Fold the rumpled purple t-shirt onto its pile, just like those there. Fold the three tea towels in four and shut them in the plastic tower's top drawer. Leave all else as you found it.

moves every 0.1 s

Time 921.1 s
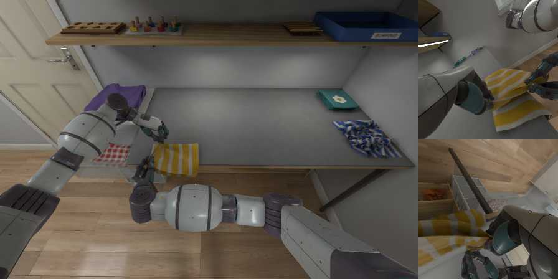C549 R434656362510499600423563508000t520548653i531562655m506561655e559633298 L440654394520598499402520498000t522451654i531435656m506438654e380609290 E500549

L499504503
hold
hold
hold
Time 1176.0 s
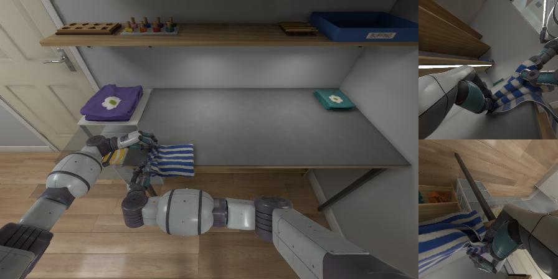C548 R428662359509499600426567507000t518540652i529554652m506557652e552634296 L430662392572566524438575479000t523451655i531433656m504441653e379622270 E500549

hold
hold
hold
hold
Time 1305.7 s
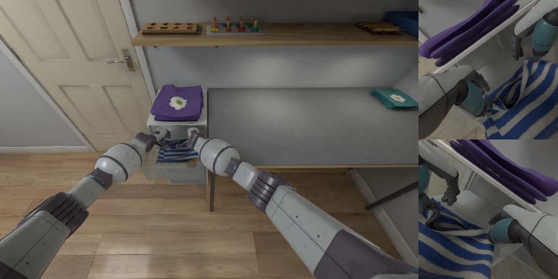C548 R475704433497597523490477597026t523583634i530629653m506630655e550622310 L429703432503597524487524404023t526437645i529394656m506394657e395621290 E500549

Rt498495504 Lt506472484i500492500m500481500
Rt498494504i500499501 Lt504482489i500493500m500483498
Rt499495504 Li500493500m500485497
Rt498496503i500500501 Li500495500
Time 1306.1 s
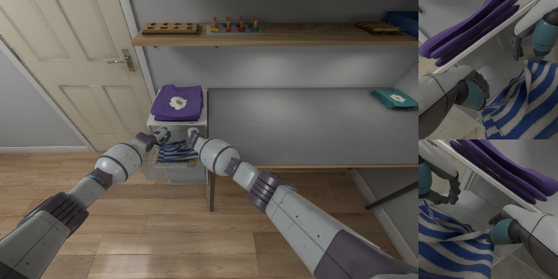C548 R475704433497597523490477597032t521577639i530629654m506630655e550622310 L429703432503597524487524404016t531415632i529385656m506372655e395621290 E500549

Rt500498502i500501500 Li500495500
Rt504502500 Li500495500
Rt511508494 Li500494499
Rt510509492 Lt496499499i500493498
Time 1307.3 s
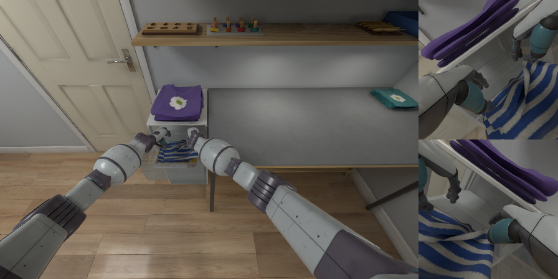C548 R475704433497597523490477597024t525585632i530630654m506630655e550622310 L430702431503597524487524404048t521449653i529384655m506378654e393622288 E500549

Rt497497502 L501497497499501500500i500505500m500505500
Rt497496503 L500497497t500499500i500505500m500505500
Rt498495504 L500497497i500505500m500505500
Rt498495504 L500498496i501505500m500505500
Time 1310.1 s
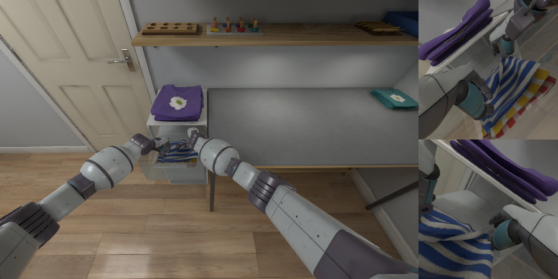C548 R475704433497597523490477597029t528581637i530630654m506630655e550622310 L434700408501600504477504403013t521459653i530428655m506423655e380617280 E500549

L500507497i500505500m500505500
L500507499i500506500m500505500
L500507500i500505500m500505500
Rt500500499 L501507500m500505500
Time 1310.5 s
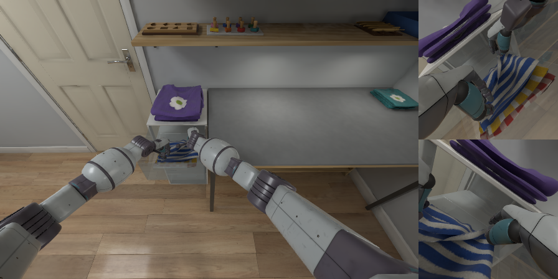C548 R475704433497597523490477597024t531585632i530630654m506630655e550622310 L434703408501600503477503403008t521460653i530435655m506429655e381618280 E500549

Rt496501499 L501507500m500505500
Rt494500500 L500507500m500505500
Rt493499501 L499506500t501495499i500504499m500501499
Rt495498502 Lt502484496i499512496m500504498
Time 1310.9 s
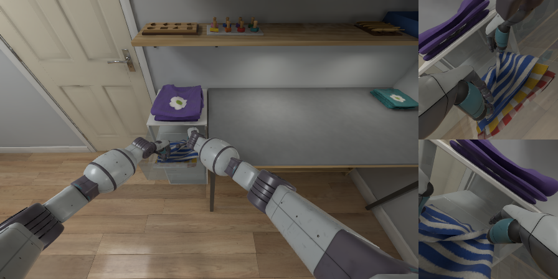C548 R475704433497597523490477597025t525585632i530630654m506630655e550622310 L434706408501600503477503403001t521457652i530438654m506434654e383619280 E500549

Rt497497502 Lt500498501i500503500m500503500
Rt497496503 Lt500499502m500504501
Rt498495504 Lt500498501m500503501
Rt498495504 Lt500494500i500501500m500503500
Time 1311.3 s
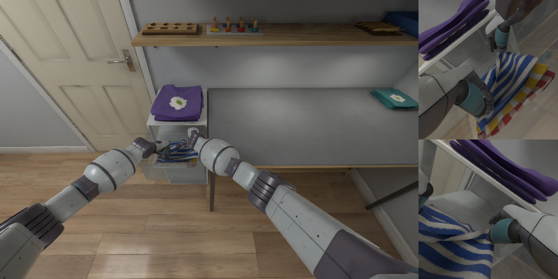C548 R475704433497597523490477597030t521580636i530630654m506630655e550622310 L434706408501600503477503403000t521454654i530438655m506438655e383619280 E500549

Rt498495504 Lt500493500
Rt498495504 Lt500494500
Rt500498503 Lt501492499
Rt505502499 Lt502485495i499509497m500504498
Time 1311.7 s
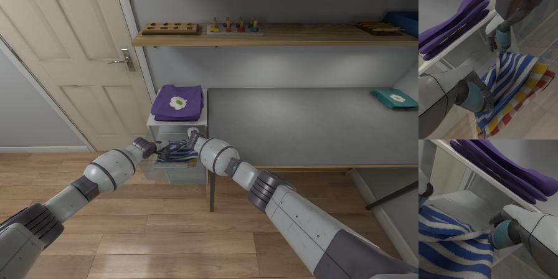C548 R475704433497597523490476597034t520576641i530630654m506630655e550622310 L434706408501600503477503403000t521451654i530437655m506439655e383619280 E500549

Rt511508494 Lt501497499i500499500m500497500
Rt510509491 Li500498500m500496500
Lt501498499
hold
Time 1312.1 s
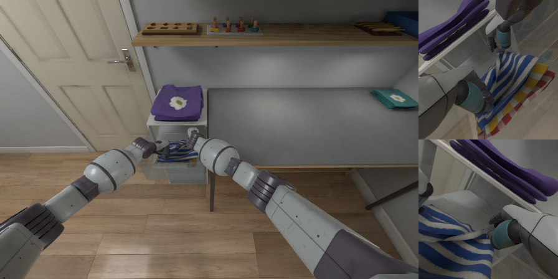C548 R475704433497597523490477597024t531585632i530630654m506630655e550622310 L434706408501600503477503403000t520452654i530438655m506436655e383619280 E500549

hold
hold
Rt496501499 Lt501497499i501497500
Rt493500500 Li501497500
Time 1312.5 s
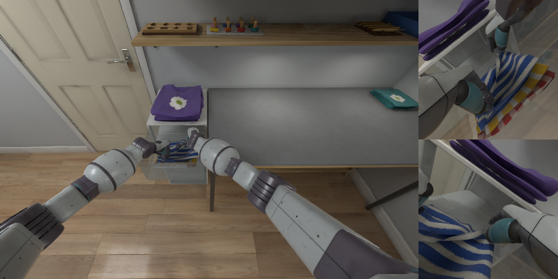C548 R475704433497597523490477597024t529586631i530630654m506630655e550622310 L434706408501600503477503403000t520452654i530438655m506436655e383619280 E500549

Rt492499501
Rt494498502 L501500503t501496499i500497500m500501500
Rt496497502 L501500507i500497500
Rt497496503 L500500510501499500500i500497500
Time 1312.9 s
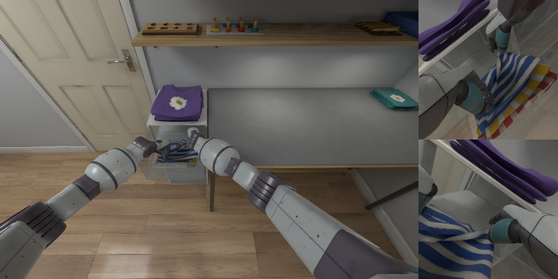C548 R475704433497597523490476597027t522583634i530630654m506630655e550622310 L434706410501600503477504403000t520452654i530438655m506436655e383619282 E500549

Rt498495504 L499501510i500497500
Rt498495504 L500501509t500497499
Rt498495504 L501500510501499500500
Rt498495504 L500500510i501497500
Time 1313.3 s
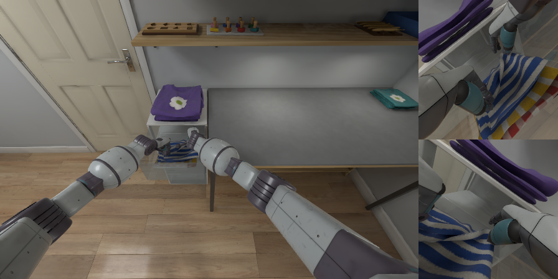C548 R475704433497597523490476597032t519577639i530630654m506630655e550622310 L434706414501600505478505403000t520452654i530438655m506436655e386619284 E500549

Rt501498503 L500500509501499500500i501497500
Rt509503499 L500500510
Rt512508493 L500501509501499500500i500497500
Rt509509491 L500500510502499500500
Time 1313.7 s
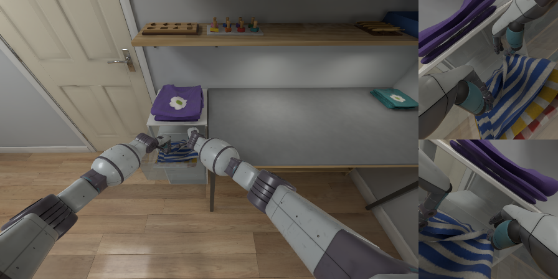C548 R475704433497597523490477597028t529581636i530630654m506630655e550622310 L434706418501600506479506402000t520452654i530438655m506436655e389619287 E500549

L500500509502499500500
L500500510503499499500
L499500510503498499500
Rt497501499 L500500509503498500500
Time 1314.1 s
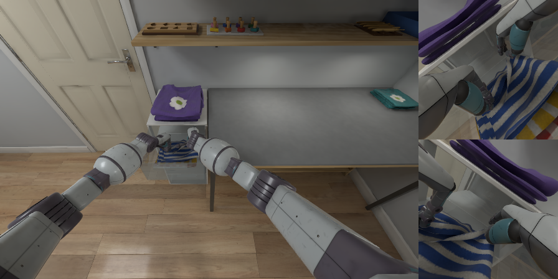C548 R475704433497597523490477597024t531585632i530630654m506630655e550622310 L434706422502600509481510402000t520452654i530438655m506436655e391620288 E500549

Rt494500500 L501499510503499500500
Rt494499500 L500501510503499500500i501496500
Rt495498501 L499501510503498500500i501496500
Rt497498502 L500500509504498499500i500496500
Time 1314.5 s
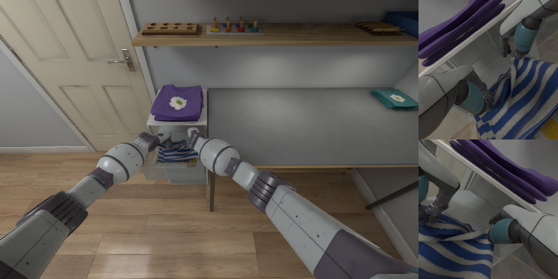C548 R475704433497597523490477597025t524584632i530630654m506630655e550622310 L434706427502599514484514402000t520452654i531438655m506436655e394621290 E500549

Rt498497502 L500499509504498499500i500496500
Rt498496503 L500500509505499500500i500496500
Rt497495504 L500500509505499500500i501496500
Rt498495504 L499501509505498499500i501497500
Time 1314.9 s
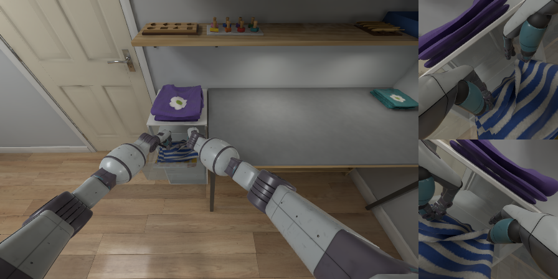C548 R475704433497597523490477597030t521579636i530630654m506630655e550622310 L434706431503598520486520403000t520452654i530438655m506436655e397622290 E500549

Rt498496504 L500500509505498499500i500497500
Rt498496504 L501500506504498500500i500497500
Rt500498502 L500500502502499500500
Rt508502499
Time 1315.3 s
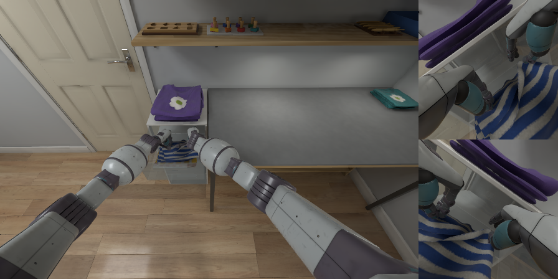C548 R475704433497597523490477597034t520576640i530630654m506630655e550622310 L434706433503597524488525404000t520452654i530438655m506436655e399624290 E500549

Rt511508494
Rt509509491 Li500496500
Rt505507493 Li500496500
Li501496500
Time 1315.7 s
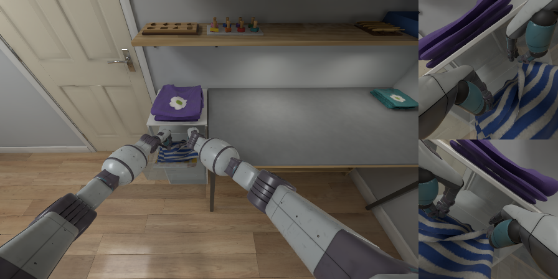C548 R475704433497597523490477597024t532585632i530630654m506630655e550622310 L434706433503597525488525404000t520452654i530438655m506436655e399624290 E500549

Li501496500
Rt496501499 Li501496500
Rt493501499 Li500496500
Rt494501499 Li500496500
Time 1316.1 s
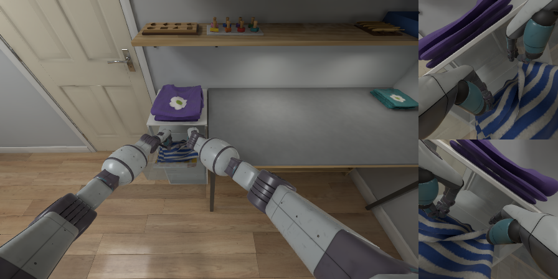C548 R475704433497597523490477597023t526586631i530630654m506630655e550622310 L434706433503597525488525404000t520452654i530438655m506436655e399624290 E500549

Li500496500
Rt498500499 Li500497500
Rt499500500 Li501497500
Li501496500
Li501496500
Rt499499501 Li500496500
Rt500499501 Li500496500
Rt500498501 Li500496500
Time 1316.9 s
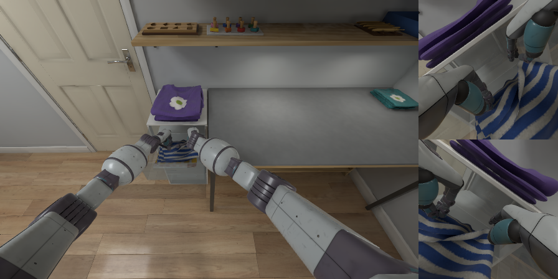C548 R475704433497597523490477597024t524585631i530630654m506630655e550622310 L434706433503597525488525404000t520452654i530438655m506436655e399624290 E500549

Rt500498502 Li500496500
Rt499497502 Li500496500
Rt498497503 Li501496500
Rt498496504 Lt501497499i501496500
Rt498495504 Li501496500
Rt498494504 Li500497500
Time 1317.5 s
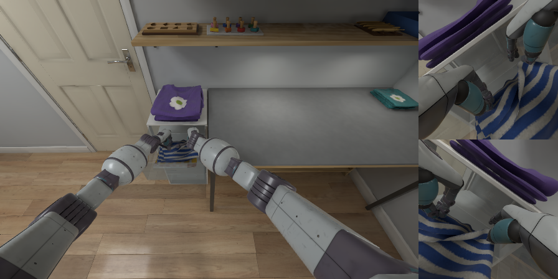C548 R475704433497597523490477597031t521579637i530630654m506630655e550622310 L434706433503597525488525404000t520452653i531438655m506436655e399624290 E500549

Rt498495504 Li500497500
Lt501496499i500497500
Rt502499502 Li500497500
Rt510504498
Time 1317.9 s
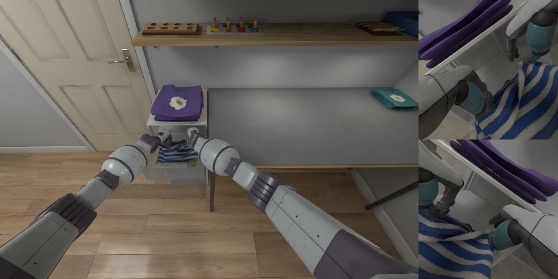C548 R475704433497597523490476597034t521576641i530630654m506630655e550622310 L434706433503597525488525404000t520452653i530438654m506436655e399624290 E500549

Rt511509493 Li501496500
Rt508510491 Lt501497499i501496500
Rt503506493 Li501496500
Li500496500
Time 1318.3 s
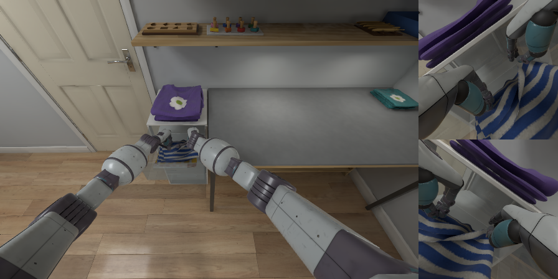C548 R475704433497597523490477597024t531586632i530630654m506630655e550622310 L434706433503597525488525404000t520452653i531438655m506436655e399624290 E500549

Li500497500
Rt497501499 Lt501496499i500497500
Rt493501499 Li501497500
Rt492500500 Li501496500
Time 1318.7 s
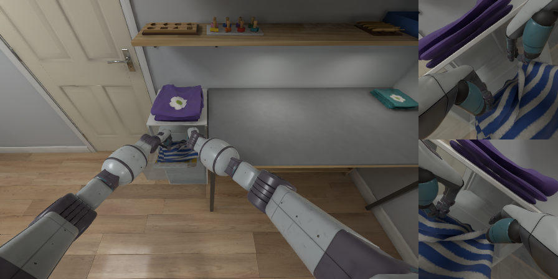C548 R475704433497597523490477597023t526586631i530630654m506630655e550622310 L434706433503597525488525404000t520452653i531438655m506436655e399624290 E500549

Rt494498501 Li500496500
R500499499501500500500t497497502 Lt501497499i500496500
R500496497503500500500t499497503 Li500496500
R501494496504500500500t499496503 Li501496500
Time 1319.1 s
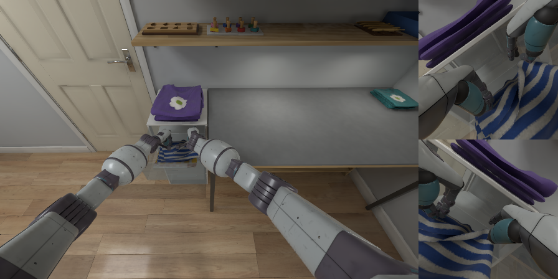C549 R475703432497597526490474596027t522582634i530630654m506630655e551623309 L434706433503597524488525404000t520452653i530438655m506436655e399624290 E500549

R500494496504500500500t499495504 L500500500i501497500
R500494497504500500500t498495504 Li501497500
R500495497504500501500t498496504 Li500497500
R500494495503499501500t499496504e511504497 Li500496500
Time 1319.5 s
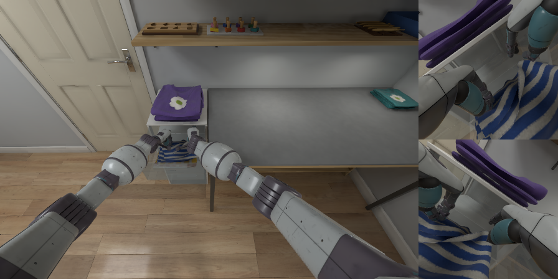C548 R475700431496595531490469594032t520577639i530630654m506630655e555625307 L434706433503597525488525404000t520452653i531439654m506436655e399624290 E500549

R500493493 Li500496500
R501492493t505502500 Li501496500
R501493493500499500500t511508494 Li501496500
R500493493t510510491 Li501496500
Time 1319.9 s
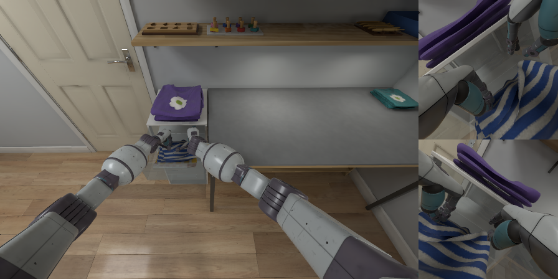C548 R476697428496595532488467594028t528581637i530630654m506630655e560626305 L434706433503597525488525404000t520452653i531439655m506436655e399624290 E500549

R500493492499499500500 Li500496500
R500493492499499500500 Li500496500
R500493492 Li500496500
R500494494499499499500m500501499 Lt500497499i501496500
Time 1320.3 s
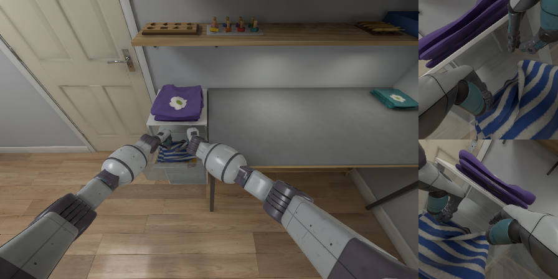C549 R476694425495595531487468594023t531586632i530630654m506629655e563627304 L434706433503597524488525404000t520452653i530438655m506436655e399624290 E500549

Rt496500499m501502499 Li501496500
R500498500t494500500m501503499 Li501496500
Rt493499501m501505499 Li500496500
Rt495498501m501506498 Li500496500
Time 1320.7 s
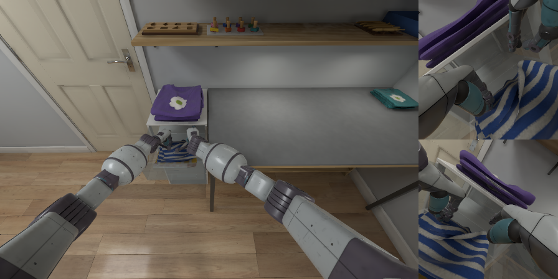C549 R476694424496595530487469594024t525585632i530630654m506630655e564627304 L434706433503597525488525404000t519452653i531438655m506436655e399624290 E500549

Rt497497502m500507498 Li500496500
Rt498496503 Li501496500
Rt499496503m499504499 Lt501496499i501496500
Rt499495504m498502500 Li501496500
Rt498495504m498499500 Li500496500
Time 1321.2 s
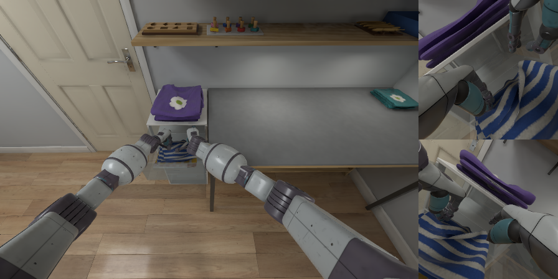C549 R476694424496595530487469594031t522580636i530630654m505633654e564627304 L434705433503597525488525404000t519451653i531438655m506436655e399624290 E500549

Rt498488508i500497501m500497500 Lt501497499i500496500
R500493498500499500500t500465516i500493501m501495500 L501499497499500500500i500496500
R501488493499497500500t501471514i500493501m501496500 L501497493498499501500i501496500
R502484490499497500500t500483508i500495500m501496500 L501495491497499501500i501497500e492498496
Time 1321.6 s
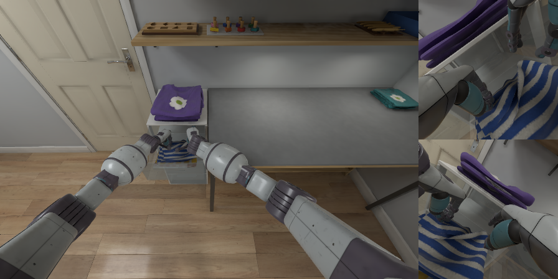C549 R476692422495595529485470594051t522552652i530623655m506624655e566627304 L434705432503597523488523404000t519452653i531438655m506436655e399624288 E500549

R501482489499497500500t500495502i500496500m500497499 L502495490496499500500i500497500
R501481489498497500500t500501500i500496500m500498499e517494503 L502495490496499500500i500497500m500500499
R501485488497496499500i500496500m500496499 L503497489496499500500i500496500
R502488491i500496500m500495500 L502499490496500501500t501496499i501496500
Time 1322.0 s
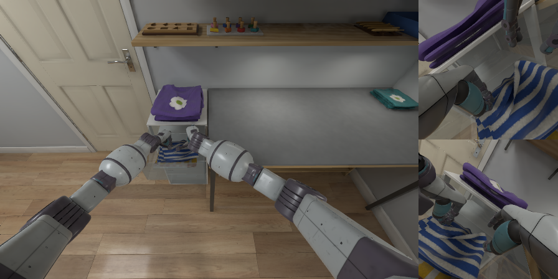C548 R476685418494596527481473594050t522548653i530617655m506619654e573626305 L435703427502598518489518402000t519452653i531439654m506437654e396624287 E500549

R501488494498499500500t500501500i500496500m500495500 L502501489495500501500i501497500
R501488496t500501500i500496500m500495500 L502503487495499500500i501497500
R501487497i500496500m500495500 L502503487495499500500i500497500
R501488496499500499500t500502500i500496500m500495500 L503503487495499500500i500496500
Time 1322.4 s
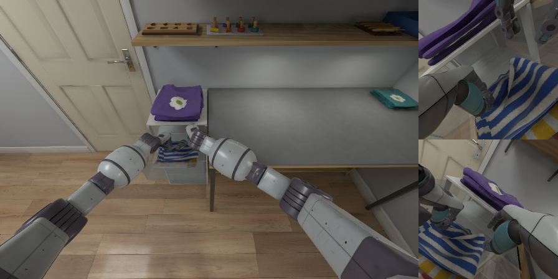C548 R477680416494597525480474594043t522550653i530612655m506613654e576625305 L436704422501599511490511401000t519451653i531439654m506436654e394624285 E500549

R500488497i500496500m500495500 L503502488495499501500i500496500
R501492498499500500500t500502500i500496500m500495500 L502504491496499501500i501496500
R500496499i500496500m500495500 L501505497497500500500i501496500
R500499500i500496500m500495500 L501506499i501496500
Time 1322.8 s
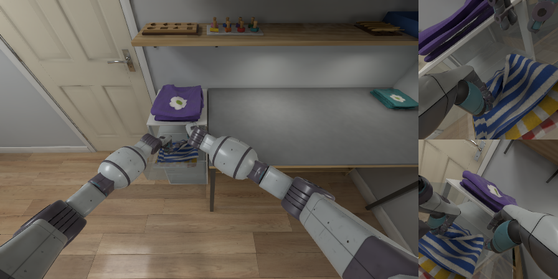C548 R477677415495597524480475595035t522552653i530607655m506607654e577624305 L437706418500600506491506401000t519451653i531438655m506436654e394624285 E500549

Ri500496500m500495500 L501505500i500496500
Ri500496500m500495500 L501506499i500496500
Ri500495500m500495500 L500506499499500500500i500496500
Ri500495500m500495500 L500506499i501497500
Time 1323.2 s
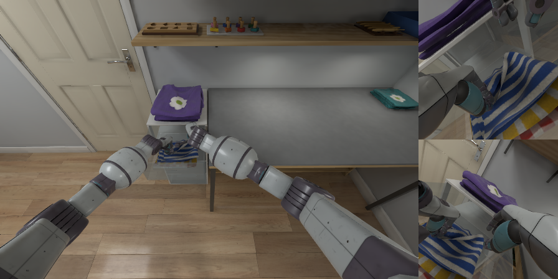C548 R477676415495597524480475595029t522552653i530602655m506600655e577624305 L437709417501600505491505401000t519451653i531438655m506436654e395625285 E500549

Ri500495500m500495500 L500505499i501497500
Ri500495500m500495500 L500504499t502487496i500507497m501507499
Ri500495500m500495500 Lt504473489i498516492m501512496
Ri500495500m500495500 Lt506462482i498523488m501514494
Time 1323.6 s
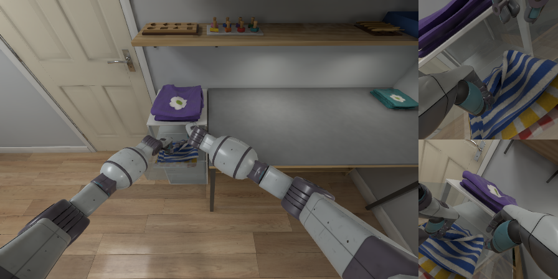C548 R477677415495597524480475595022t522552653i530595655m506594654e577624305 L437710417501600504491504400000t519449652i533442653m506441653e395625286 E500549

Ri500495500m500495500 Li496520489
Ri500494500m500495500 Li496518490
Ri500494500m500495500 Li498522488
Ri500494500m500495500 Lt509466483
